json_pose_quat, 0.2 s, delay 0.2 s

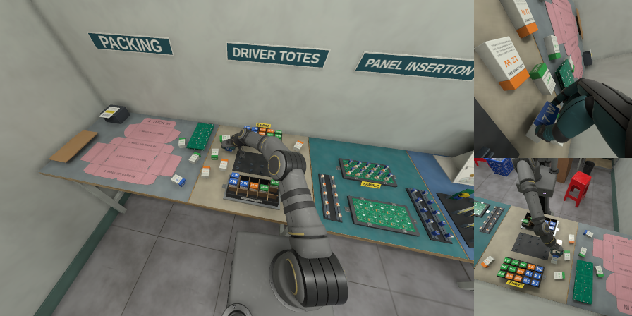R 635 288 49, 42 -3 -91, 7 100 0, 22, tips 13 14 104, 12 62 105, 6 36 60. Base. Camera 16 168 751, 62 7 -78, 12 -99 0
{"arm": {"position": [0.635, 0.288, 0.049], "rotation": [0.216, 0.033, 0.976, -0.006], "gripper": 0.022, "thumb": [0.013, 0.014, 0.104], "index": [0.012, 0.062, 0.105], "middle": [0.006, 0.036, 0.060]}, "base": [0.000, 0.000, 0.000]}

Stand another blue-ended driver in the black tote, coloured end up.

{"arm": {"position": [0.613, 0.276, 0.108], "rotation": [0.189, 0.224, 0.955, -0.046], "gripper": 0.007, "thumb": [0.013, 0.018, 0.104], "index": [0.013, 0.059, 0.105], "middle": [0.006, 0.036, 0.059]}}
